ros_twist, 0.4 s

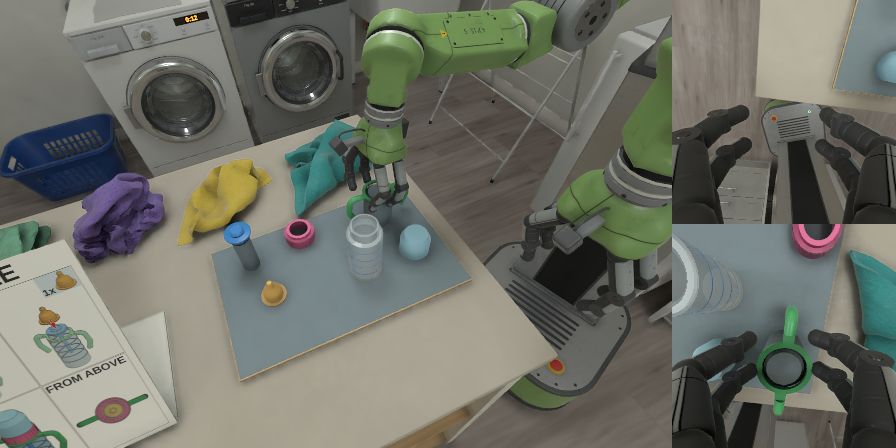R 473 -321 90, 14 -3 -99, -17 -98 0, 48, tips 18 -33 146, 18 31 146, -18 36 146, -18 -36 146. L 453 1 166, 0 -1 -100, -22 -98 1, 67, tips 18 42 147, 18 -41 147, -18 -41 147, -18 42 147. Base. Camera 802 7 563, -38 -51 -77, -75 66 -7

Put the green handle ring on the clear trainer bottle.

right_twist: {linear: {x: 0.008, y: 0.007, z: 0.155}, angular: {x: 0.00, y: 0.00, z: 0.00}}
right_gripper: {position: 0.054}
right_thumb: {thumb_x: 0.000, thumb_y: 0.000, thumb_z: 0.000}
right_index: {index_x: 0.000, index_y: 0.000, index_z: 0.002}
right_middle: {middle_x: 0.000, middle_y: 0.000, middle_z: 0.000}
right_ring: {ring_x: 0.000, ring_y: 0.000, ring_z: 0.000}
left_twist: {linear: {x: 0.000, y: 0.000, z: 0.000}, angular: {x: 0.00, y: 0.00, z: 0.00}}
left_gripper: {position: 0.068}
left_thumb: {thumb_x: 0.000, thumb_y: 0.000, thumb_z: 0.000}
left_index: {index_x: 0.000, index_y: 0.000, index_z: 0.000}
left_middle: {middle_x: 0.000, middle_y: 0.000, middle_z: 0.000}
left_ring: {ring_x: 0.000, ring_y: 0.000, ring_z: 0.000}
cmd_vel: {linear: {x: 0.000, y: 0.000}, angular: {z: 0.000}}
